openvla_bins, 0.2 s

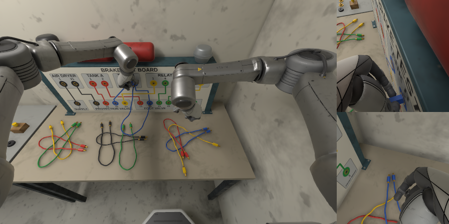R 75 5 623, -36 24 90, 92 26 30, 36, tips 13 14 126, 16 86 127, 7 47 80, -11 44 71. L -203 -158 761, 36 23 90, 90 -34 -27, 1, tips 17 -37 123, 19 -61 123, 7 -48 68, -11 -46 61. Base. Head -1 47. Camera 704, 0 -68 -73

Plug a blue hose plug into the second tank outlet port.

128 128 128 128 128 128 89 128 128 128 128 128 128 128 128 128 128 128 128 128 128 128 128 128 128 0 128 128 128 128 128 128 128 128 128 128 128 128 128 128 128 128 128
